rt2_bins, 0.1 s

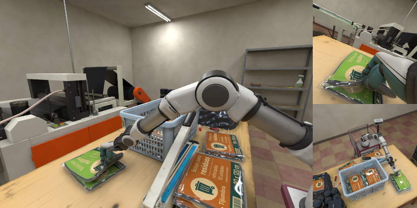R 1099 37 77, 25 16 -95, 96 -17 23, 5, tips 7 42 118, 21 48 125, 4 78 125, -12 71 121. Camera 563 427 514, 50 -84 -23, -86 -51 -1

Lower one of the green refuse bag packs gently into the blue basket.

0 129 128 144 124 124 127 254 128 128 128 128 128 128 128 128 128 128 127 128
